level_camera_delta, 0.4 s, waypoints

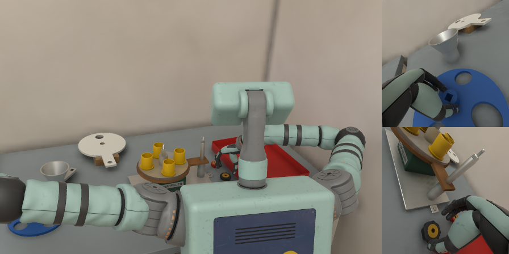R 165 763 1177, -1 100 0, -78 -1 63, 50, tips 13 8 104, 20 71 105, 5 71 105. L -436 791 933, 30 95 10, 36 -1 -93, 14, tips 14 -22 104, 13 -59 105, 5 -38 53. Base. Camera 812, 2 45 89, 100 -5 0

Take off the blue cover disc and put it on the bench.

R500500500500500500501t500500500i500500500m500500500 L499499500500500500503t501502500i501497500m500500501 B500500500
